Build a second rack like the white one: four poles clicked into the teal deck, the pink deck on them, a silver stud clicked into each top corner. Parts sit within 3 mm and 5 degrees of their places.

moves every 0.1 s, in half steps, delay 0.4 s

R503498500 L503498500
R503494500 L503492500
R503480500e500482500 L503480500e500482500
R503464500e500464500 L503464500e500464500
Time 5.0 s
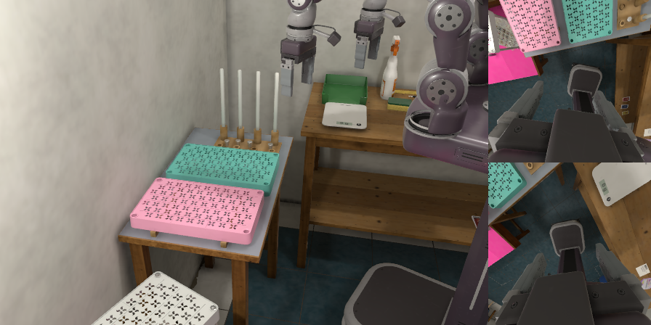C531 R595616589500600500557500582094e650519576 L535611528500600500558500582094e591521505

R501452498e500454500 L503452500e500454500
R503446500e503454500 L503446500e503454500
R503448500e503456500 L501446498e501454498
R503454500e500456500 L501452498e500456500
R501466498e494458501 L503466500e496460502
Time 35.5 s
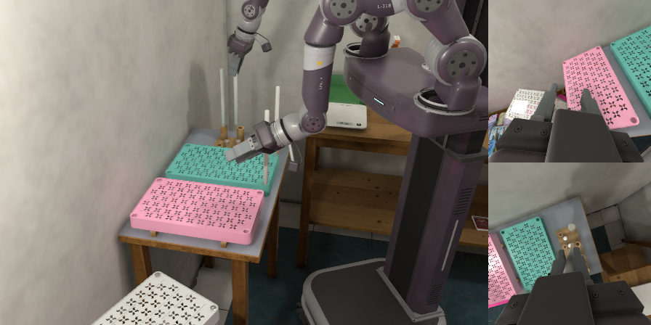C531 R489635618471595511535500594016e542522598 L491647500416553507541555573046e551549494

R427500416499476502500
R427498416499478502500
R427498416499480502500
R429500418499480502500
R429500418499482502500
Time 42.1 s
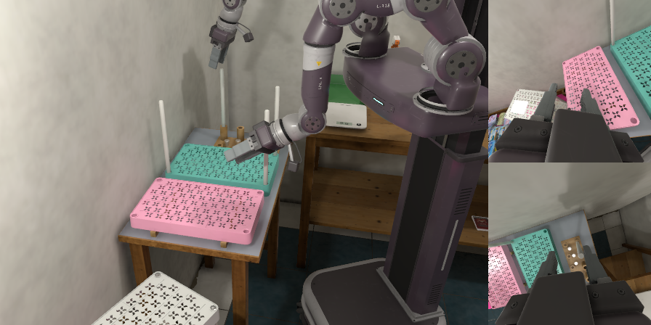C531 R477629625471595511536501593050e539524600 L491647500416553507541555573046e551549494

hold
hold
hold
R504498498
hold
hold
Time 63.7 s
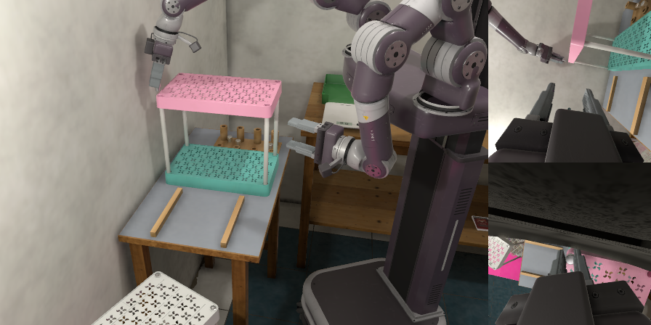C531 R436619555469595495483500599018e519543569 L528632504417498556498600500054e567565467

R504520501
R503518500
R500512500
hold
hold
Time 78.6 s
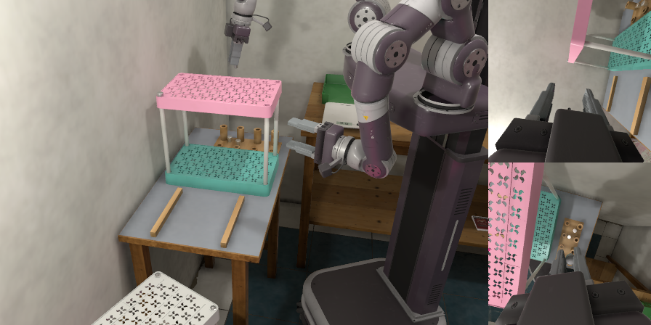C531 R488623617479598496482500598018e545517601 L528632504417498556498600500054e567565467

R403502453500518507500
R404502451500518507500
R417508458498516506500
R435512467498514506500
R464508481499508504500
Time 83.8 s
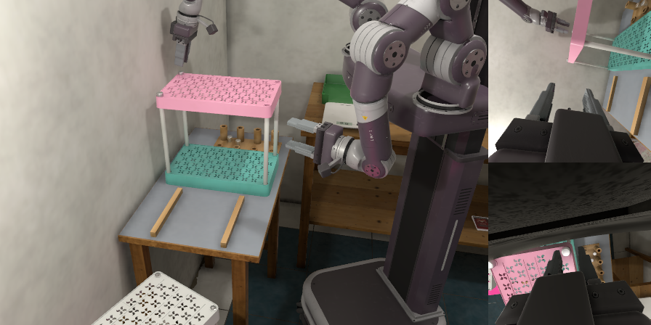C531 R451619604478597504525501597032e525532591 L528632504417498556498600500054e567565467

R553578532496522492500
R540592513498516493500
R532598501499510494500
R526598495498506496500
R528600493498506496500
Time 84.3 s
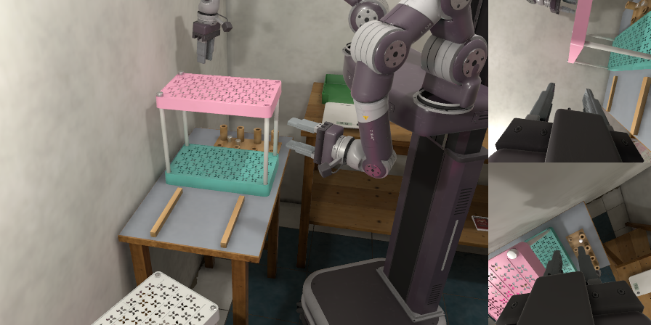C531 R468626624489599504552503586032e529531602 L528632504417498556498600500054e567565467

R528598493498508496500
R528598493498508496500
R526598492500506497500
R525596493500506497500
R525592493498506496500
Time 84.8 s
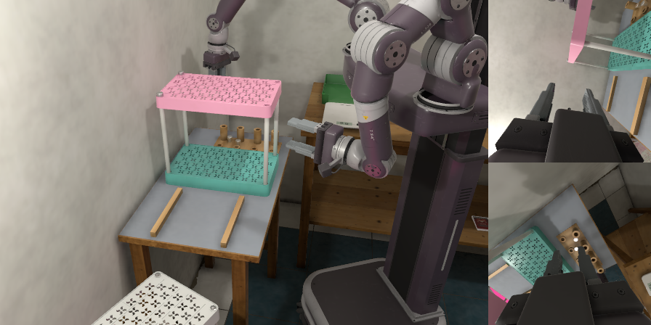C531 R476653625495600502560502580032e524545606 L528632504417499556498600500054e567565467

R521574495500506497500
R515550496500504500500
R508524496
R504506498
R501498498500500500500
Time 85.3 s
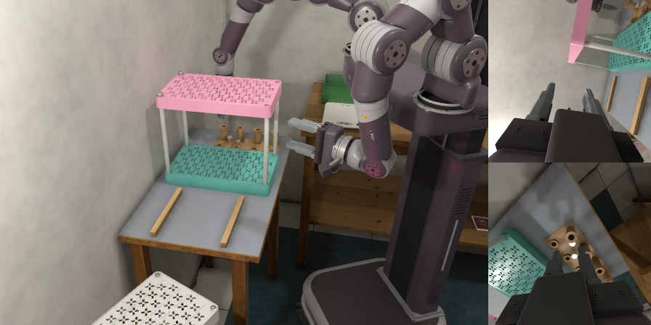C531 R483679623499600500565500576032e519564609 L528632504417499556498600500054e567565467

hold
hold
R503526500
R506552499
R506556499
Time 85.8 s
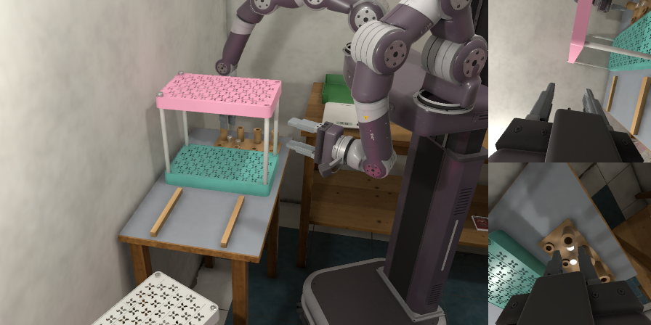C531 R485687623500600500567500575032e519570609 L528632504417498556498600500054e567565467

R503542500
R501522498
R502506497
hold
hold
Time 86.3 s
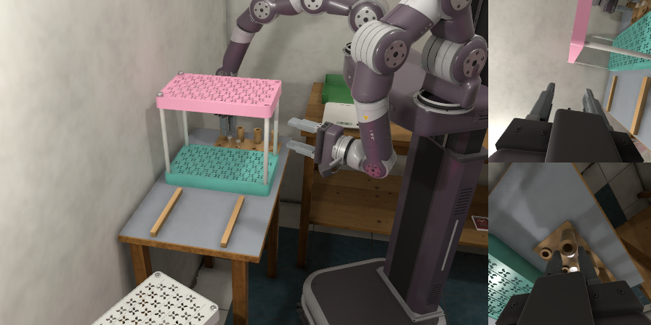C531 R485695623500600500567500575032e518578610 L528632504417499556498600500054e567565467

R502498501500500500469
hold
hold
R501496498
R501492498
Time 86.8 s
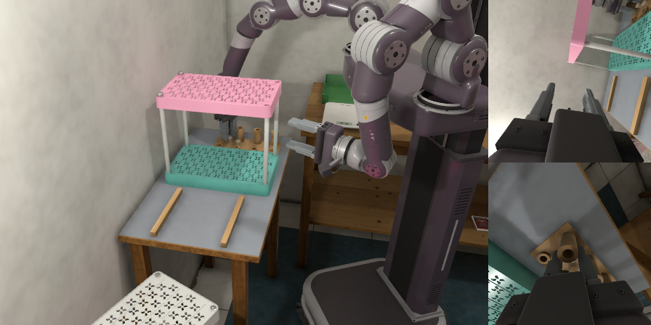C531 R485699622500600500567500575032e518581609 L528632504417498556498600500054e567565467

R501464498
R501430498
R507402498
R514390495
R526388492
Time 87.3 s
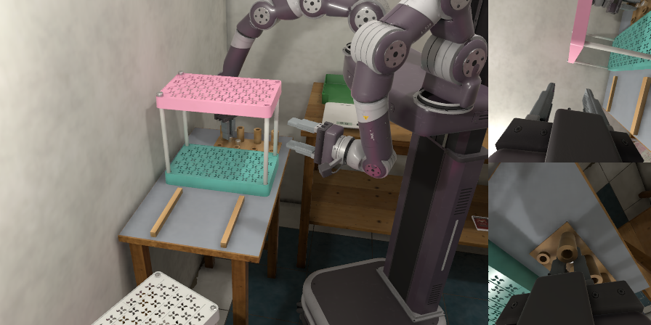C531 R485698623500600500567500575017e518581610 L528632505417498556498600500054e567565467

R536388492
R539390491498502499500
R539392491
R540392490500502497500
R540390490
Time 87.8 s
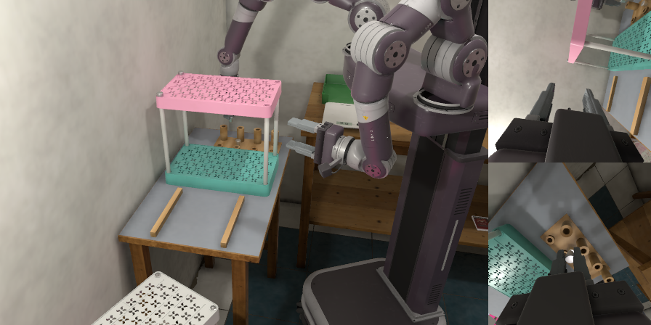C531 R487674622499600500567500575017e521557608 L528632504417498556498600500054e567566467

R540390490500502497500
R541390488
R540394480
R539400467500494497500
R534422438500484497500
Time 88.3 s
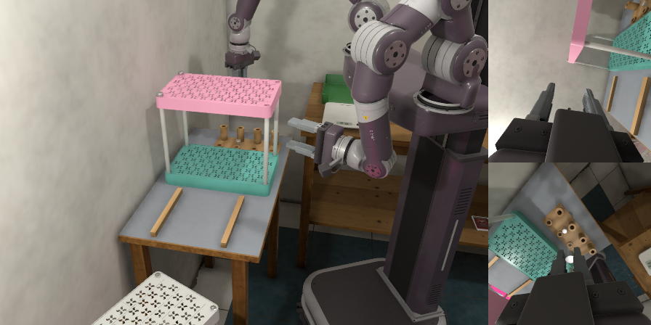C531 R497646620499600500568500574017e534531604 L528632504417498556498600500054e567566467

R525446412498476499500
R518472394498470499500
R513492388498464499500
R512500387498460499500
R512502387498460499500
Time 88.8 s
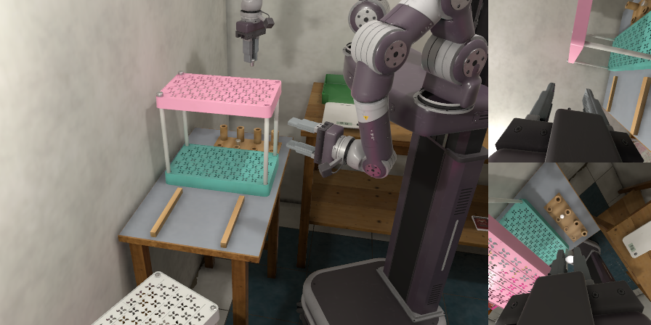C531 R506620612499600501564500577017e551512595 L528632504417498556498600500054e567565467

R509500390497462500500
R510500388497460500500
R510500388497460498500
R509502387497460498500
R509502387497460500500
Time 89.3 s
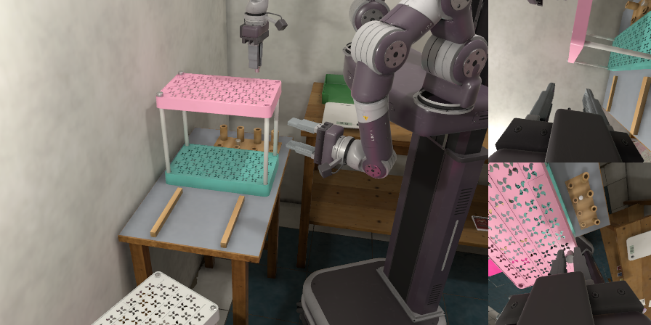C531 R509617586500600501540499592017e556508581 L528632504417498556498600500054e567565467

R510502388497462500500
R511506401498468499500
R508510419498474499500
R504508454497486500500
hold
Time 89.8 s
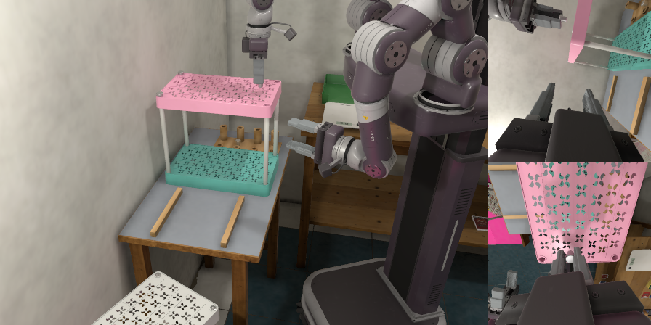C531 R511618554500600501502499600017e555509568 L528632504417498556498600500054e567565467

hold
hold
hold
hold
R509504502e508508503
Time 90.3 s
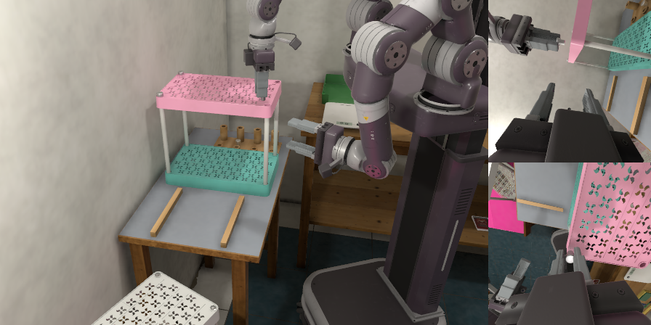C531 R512620537500600500484500599017e554511560 L528632504417498556498600500054e567565467

R516508505
R516510505
R510510503
R506518502
R502522501
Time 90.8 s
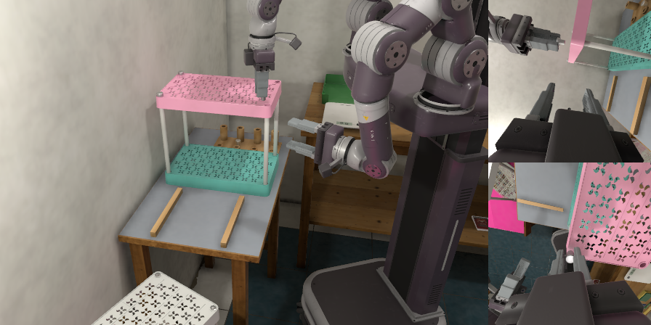C531 R513620537500600500484500599017e554512561 L528632504417498556498600500054e567565467

R502522501
R502518501
R503510502
hold
hold
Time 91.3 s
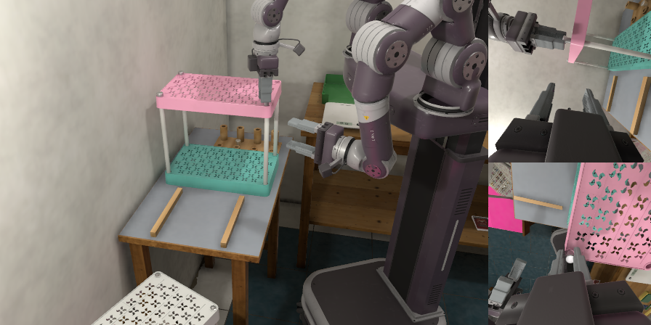C531 R515625538500600500484500599017e554514560 L528632504417498556498600500054e567565467

hold
R502504501500498500514
hold
R502502501500500500500
hold
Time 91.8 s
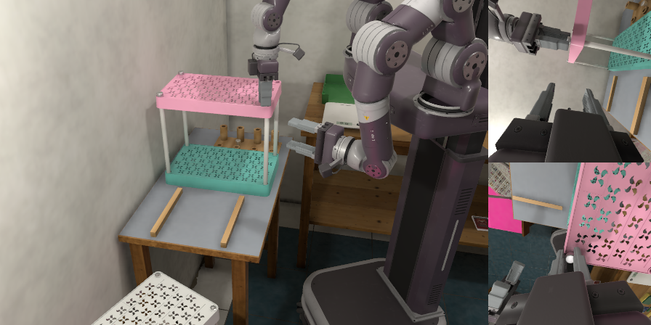C531 R515627538500600500484500599017e553515559 L528632504417498556498600500054e567565467

R503488502
R502474504
R502474514
R506488529
R505502531
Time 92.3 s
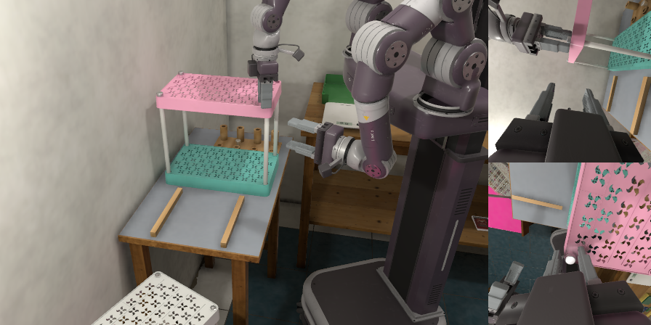C531 R515627538500600500483500599031e552515559 L528632504417498556498600500054e567565467

R504512518
R501512506
hold
hold
R502516501
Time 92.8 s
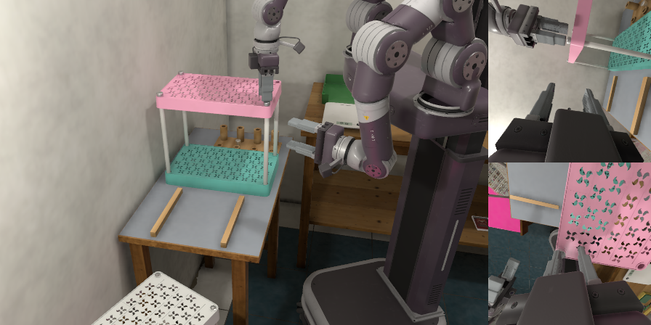C531 R515624543500600500483500599031e555513562 L528632504417498556498600500054e567565467

R502528501
R503528502
hold
hold
R502496504
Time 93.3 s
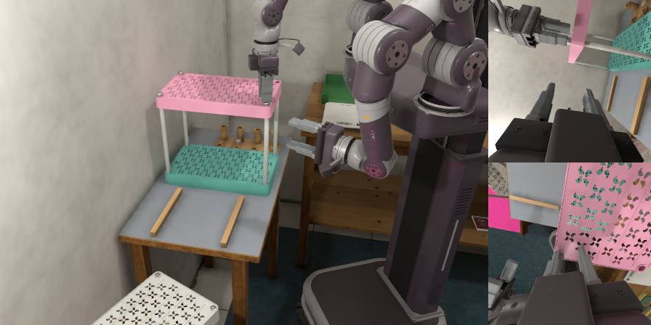C531 R515625543500600499483501599031e554513562 L529631504417498556498600500054e567565467

R503468512
R498460546
R501472586502502501500
R505488608502506501500
R502496611503508500500
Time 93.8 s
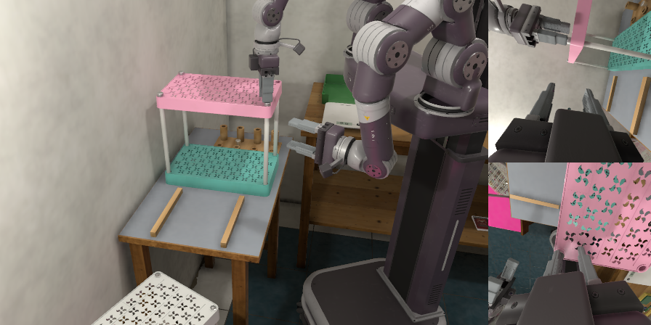C531 R515625543500600499483501599031e554513563 L528632504417498556498600500054e567566467

R501498613503508500500
R500498612503508500500
R502498611503510500500
R502500611502510501500
R502500611502508501500
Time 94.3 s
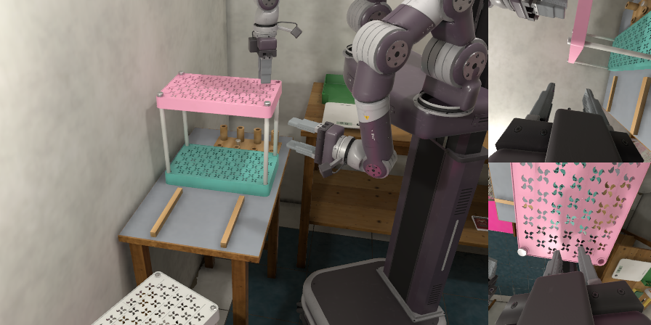C531 R515620567500600499487501599031e559509573 L528632504417498556498600500054e567565467

R501500613503508500500
R500500612503506500500
R498506610
R492530598503492500500
R482554581503480500500
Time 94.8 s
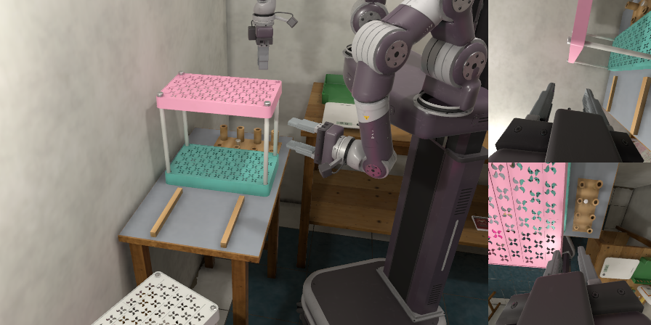C531 R515620596500600499495501600031e559509586 L528632504417498556498600500054e567565467

R476576547503470500500
R471592516502464501500
R469600495503462502500
R468598486503462502500
R469600482500460503500
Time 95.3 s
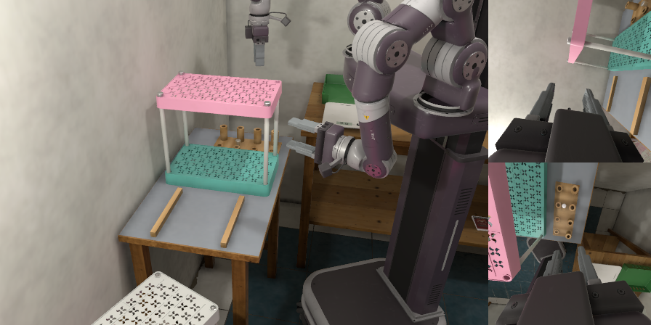C531 R512628621501600499488501599031e552515600 L528632504417498556498600500054e567565467

R469600482500462503500
R469602482500462503500
R467600483500462503500
R467600483500462503500
R470596483500464503500
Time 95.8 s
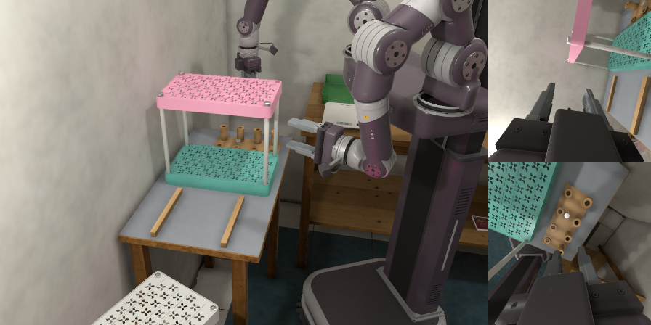C531 R503655619501600499454501589031e535534606 L528632504417499556498600500054e567565467

R476578485500470503500
R482554487502478501500
R490526493
hold
hold
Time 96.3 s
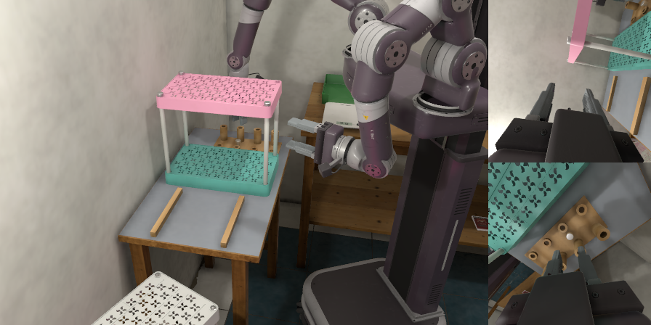C531 R495681615501600499428501569031e522558606 L528632504417499556498600500054e567565467

hold
hold
R502528497
R504556495499498502500
R502560497
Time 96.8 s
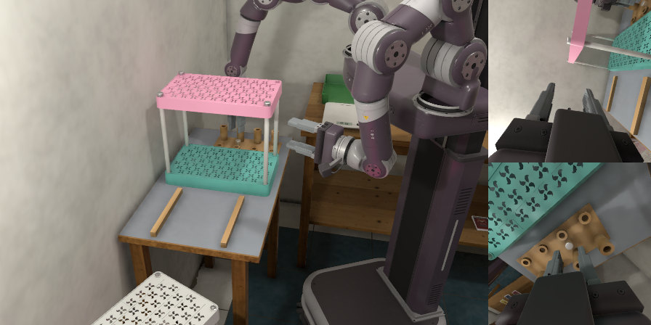C531 R493686614500600500423500564031e520565605 L528632504417498556498600500054e567565467

R501546498
R501524498
hold
hold
hold
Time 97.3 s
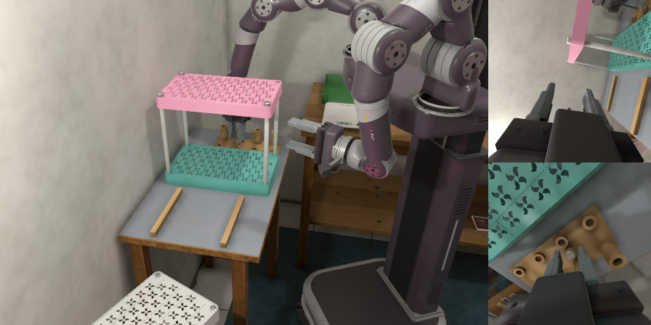C531 R493697613500600499423501563031e519574605 L528632504417499556498600500054e567565467

R503498500500500500469
hold
hold
hold
R503492500
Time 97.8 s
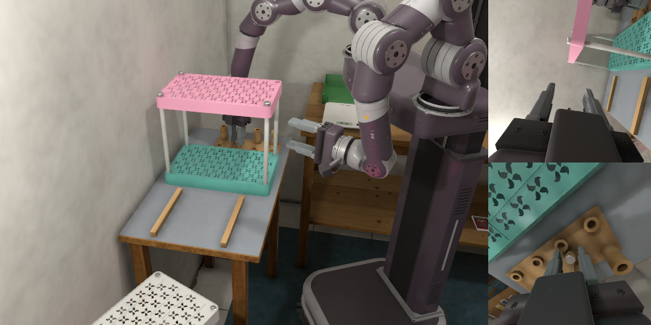C531 R493699613500600500423500563031e519577605 L528632504417498556498600500054e567565467

R501466498
R503436500
R506412502500502500500
R512398504
R521396508500506497500
R530398513500508497500
